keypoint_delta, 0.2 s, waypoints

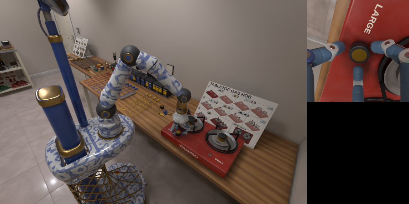R 157 640 640, -1 100 -1, 79 2 61, 45, tips 0 -30 146, 27 15 147, -26 15 146. Base. Camera 731, 1 56 83, 100 -1 0

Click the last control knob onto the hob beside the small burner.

R497469509497500496504501502t500501500i500500500m500500500 B500501500
